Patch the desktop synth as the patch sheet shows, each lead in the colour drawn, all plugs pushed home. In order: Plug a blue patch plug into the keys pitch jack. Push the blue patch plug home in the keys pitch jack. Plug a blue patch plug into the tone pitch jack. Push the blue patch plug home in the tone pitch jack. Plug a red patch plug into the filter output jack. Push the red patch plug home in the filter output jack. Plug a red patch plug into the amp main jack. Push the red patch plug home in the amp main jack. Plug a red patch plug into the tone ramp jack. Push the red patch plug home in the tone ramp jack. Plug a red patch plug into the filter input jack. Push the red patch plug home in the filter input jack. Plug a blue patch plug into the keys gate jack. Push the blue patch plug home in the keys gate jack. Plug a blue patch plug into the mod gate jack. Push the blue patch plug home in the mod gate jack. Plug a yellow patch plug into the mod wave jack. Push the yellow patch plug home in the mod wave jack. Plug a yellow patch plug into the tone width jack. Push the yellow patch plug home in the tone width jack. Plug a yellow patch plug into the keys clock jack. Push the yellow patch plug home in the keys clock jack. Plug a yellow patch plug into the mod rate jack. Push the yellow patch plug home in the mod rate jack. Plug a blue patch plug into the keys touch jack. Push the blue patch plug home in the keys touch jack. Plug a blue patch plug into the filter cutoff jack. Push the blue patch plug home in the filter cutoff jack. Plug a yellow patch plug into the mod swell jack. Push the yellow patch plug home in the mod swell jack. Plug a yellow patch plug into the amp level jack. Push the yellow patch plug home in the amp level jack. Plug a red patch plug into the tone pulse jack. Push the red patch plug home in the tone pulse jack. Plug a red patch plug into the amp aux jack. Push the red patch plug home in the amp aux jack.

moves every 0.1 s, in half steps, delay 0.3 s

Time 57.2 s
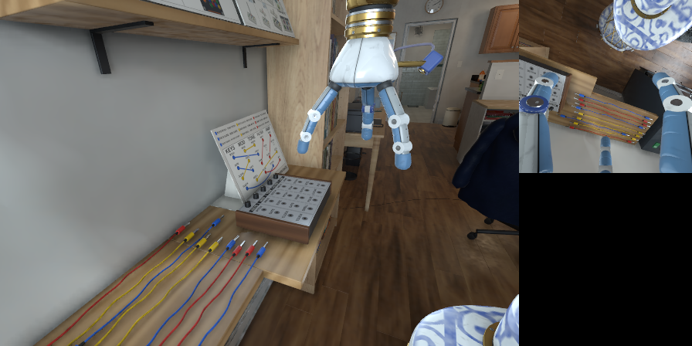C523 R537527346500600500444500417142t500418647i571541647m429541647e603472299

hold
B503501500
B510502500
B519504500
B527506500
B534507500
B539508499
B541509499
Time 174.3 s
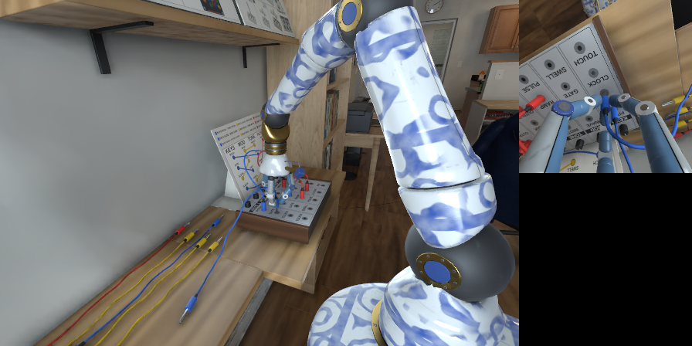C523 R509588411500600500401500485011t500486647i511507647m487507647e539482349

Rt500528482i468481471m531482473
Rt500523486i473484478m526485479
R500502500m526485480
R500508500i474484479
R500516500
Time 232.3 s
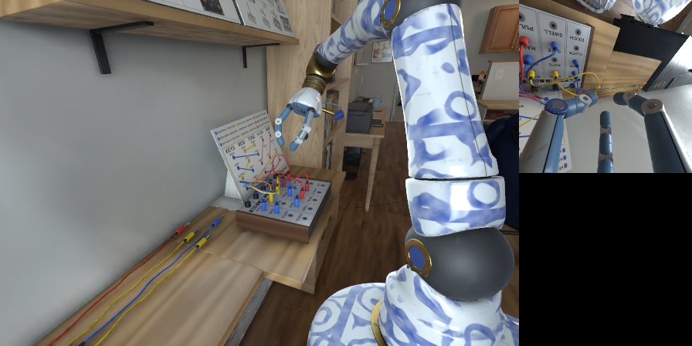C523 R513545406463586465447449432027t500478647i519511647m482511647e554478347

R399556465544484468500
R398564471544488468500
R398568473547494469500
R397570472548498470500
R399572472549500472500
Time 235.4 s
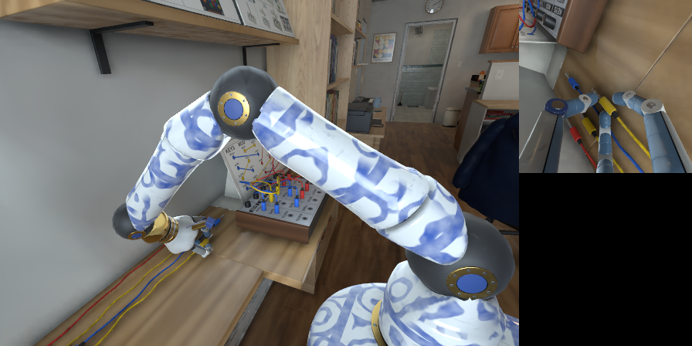C523 R456608392531571563469571437024t500478647i518508645m482507646e495509336

Rt500503499i497502500m504502500
Rt500504498i495501499m505501499
Rt500504498i495501499m506501498
hold
R501502502
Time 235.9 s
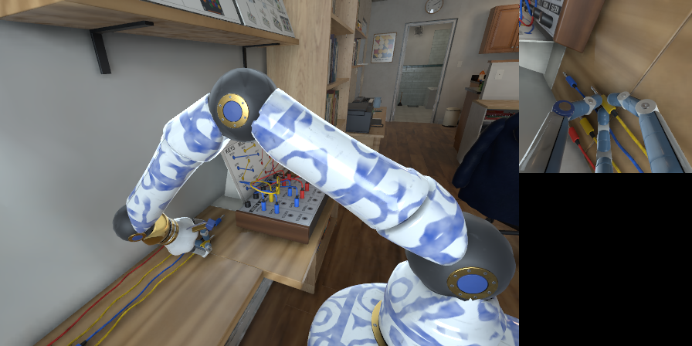C523 R457609392531571563469571437013t500485646i514504645m487504646e495509336

R501500502
R501500502
R500500500m505500499
R500492500
R500480500
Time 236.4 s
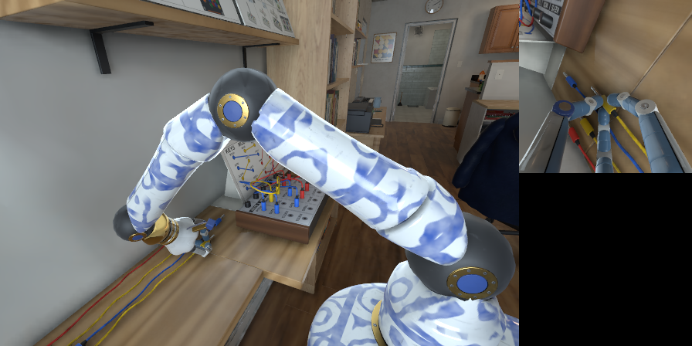C523 R457609392531571563469571437010t500488646i513505646m487505646e495509336

R501466502
R501454502
R502460499
hold
R500496500
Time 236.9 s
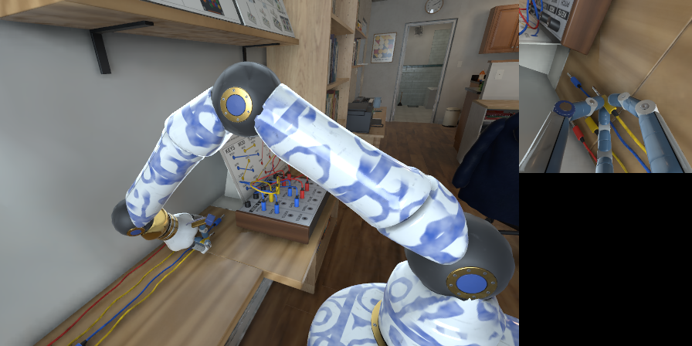C523 R457603392531571563469570436010t500489645i513506646m487505646e497505336

hold
hold
R500492500
R500482500498500501500
R500468500491502507500
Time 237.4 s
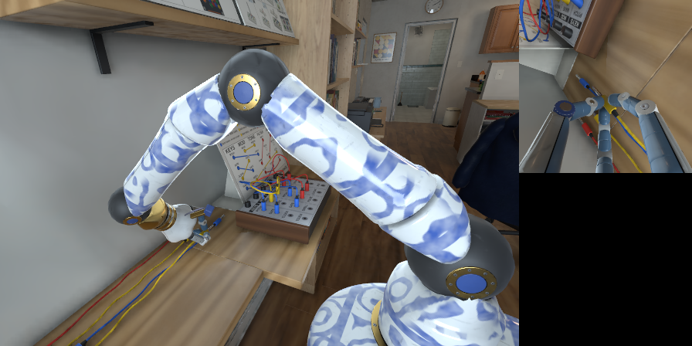C523 R457600392531571563469571436010t500489645i513506646m487505646e498504336

R503456500483506514500
R511450501472510519500
R520450500461512525500
R533458497457514529500
R546468494453516531500
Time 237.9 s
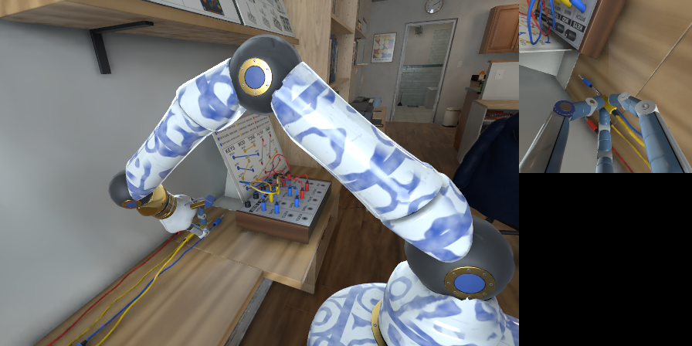C523 R457591392527581552460559430010t500489645i513506646m487505647e507496339

R555474492451518531500
R562478492449520529500
R565480489451520528500
R567480488452520530500
R570478488452520530500
